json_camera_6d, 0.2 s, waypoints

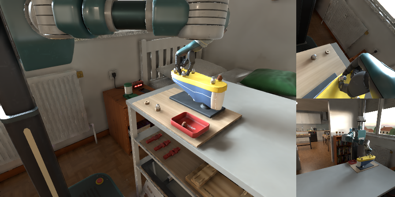R 157 -116 744, 3 89 45, -89 -18 41, 7, tips 15 31 125, 16 61 126, 7 43 74, -10 40 66, -22 39 59. Base. Camera 397, -4 -89 -45
{"arm": {"position": [0.157, -0.116, 0.744], "rotation": [-0.452, 0.415, -0.790, -0.891, -0.182, 0.415], "gripper": 0.007, "thumb": [0.015, 0.031, 0.125], "index": [0.016, 0.061, 0.126], "middle": [0.007, 0.043, 0.074], "ring": [-0.010, 0.040, 0.066], "little": [-0.022, 0.039, 0.059]}, "base": [0.000, 0.000, 0.000]}

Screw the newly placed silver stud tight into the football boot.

{"arm": {"position": [0.157, -0.116, 0.744], "rotation": [-0.447, 0.411, -0.795, -0.894, -0.174, 0.412], "gripper": 0.000, "thumb": [0.016, 0.036, 0.124], "index": [0.017, 0.054, 0.124], "middle": [0.007, 0.043, 0.073], "ring": [-0.010, 0.040, 0.066], "little": [-0.021, 0.039, 0.059]}, "base": [0.000, 0.000, -0.001]}
